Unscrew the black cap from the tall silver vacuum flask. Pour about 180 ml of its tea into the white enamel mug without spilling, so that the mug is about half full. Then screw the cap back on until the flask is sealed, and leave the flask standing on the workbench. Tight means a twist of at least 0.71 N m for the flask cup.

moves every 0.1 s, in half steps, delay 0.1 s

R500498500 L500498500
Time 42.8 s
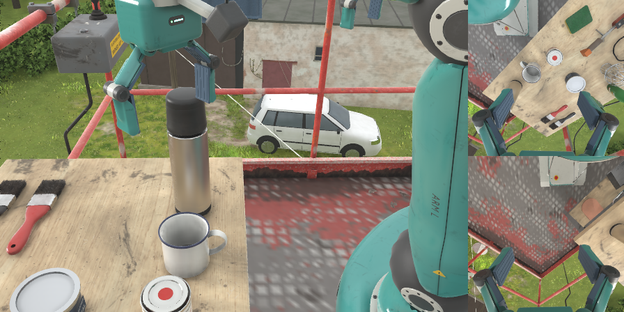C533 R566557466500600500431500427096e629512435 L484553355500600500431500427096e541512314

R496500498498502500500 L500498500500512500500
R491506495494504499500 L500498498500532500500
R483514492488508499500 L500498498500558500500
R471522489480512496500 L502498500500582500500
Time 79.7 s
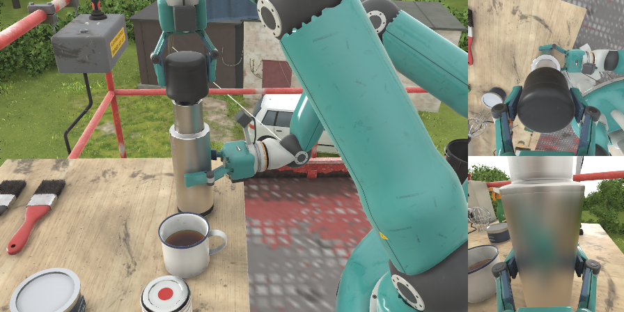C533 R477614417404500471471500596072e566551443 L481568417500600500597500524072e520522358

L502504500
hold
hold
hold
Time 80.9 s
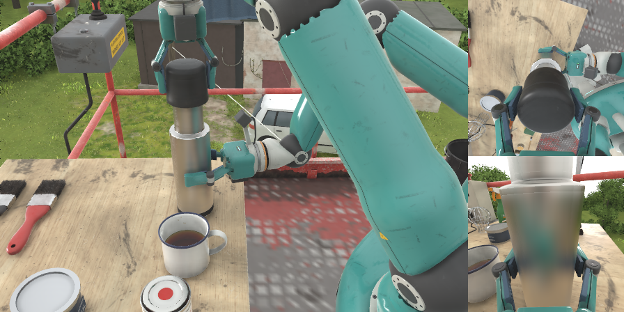C533 R477614417404500471471500596072e566551443 L481571418500600500597500524072e520522358

L502508498
hold
hold
hold
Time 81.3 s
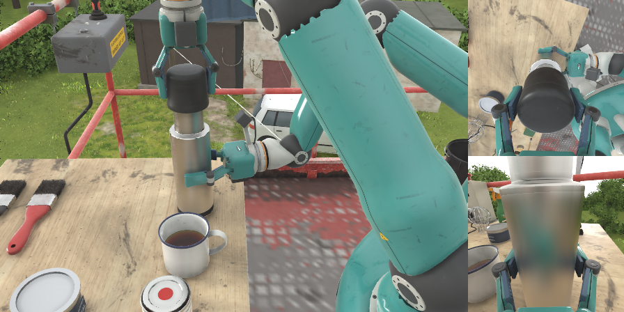C533 R477614417404500471471500596072e566551443 L481573418500600500597500524072e520522358

L502500498
L502514498500496500500
L502528498500492500500
L502536498500492500500
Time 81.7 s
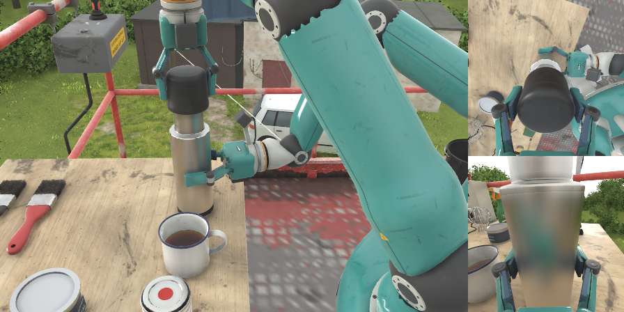C533 R477614417404500471471500596072e566551443 L481575418500600500597500525072e520522358

L502536498500492500500
L502528498
L502516498500504500500
R500494498500496500500 L502506498500540500500
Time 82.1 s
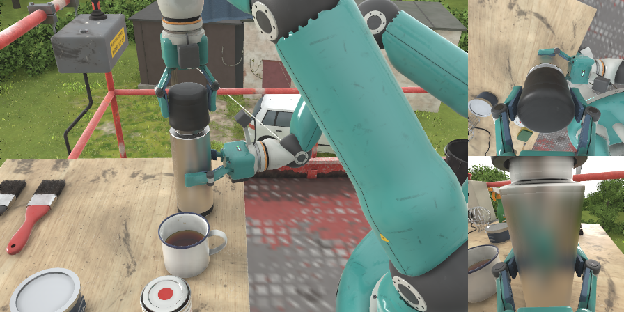C533 R477614417404500471471500596072e566551443 L481583418500600500595500530072e519522357

R500496498500490500500 L502500498500580500500
R500494498500486500500 L502500498500602500500
R502496498500484500500 L502500500500610500500
R502494498500484500500 L504500500500612500500
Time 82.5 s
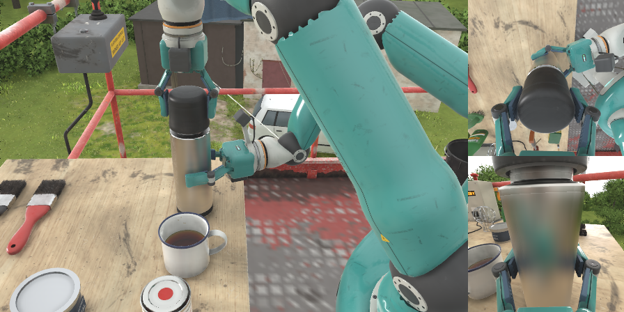C533 R477614416406500466466500594072e567552445 L481583418500600499598500482072e519523357

R502494498500484500500 L504500498500612500500
R502494498500484500500 L502500498500614498500
R502496498500486500500 L502500500500614498500
R502494498500486500500 L502500500500612500500
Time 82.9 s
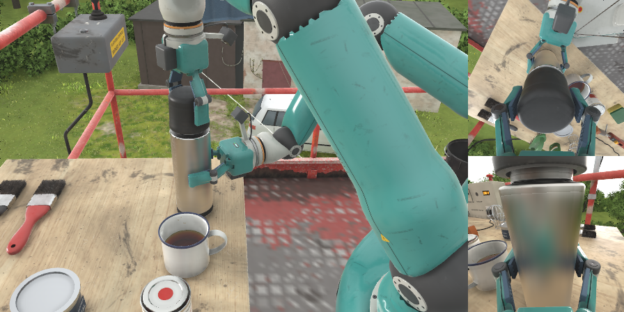C533 R477614416411500455455500589072e568554448 L481584418500600500554500416072e519522357

R502494498500484500500 L504500498500612500500
R502494498500484500500 L502500498500612500500
R500494498500484500500 L502500500500612500500
R500494498500484500500 L502500500500612500500
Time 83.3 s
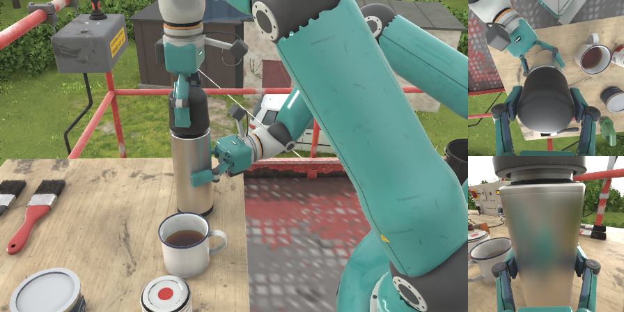C533 R478614416416500445445500584072e568555450 L481584418500600500475500403072e519522357

R502494496500486500500 L502500500500612500500
R502494496500486500500 L502500498500612498500
R502494496500484500500 L502500498500612500500
R502494496500484502500 L502500500500612500500
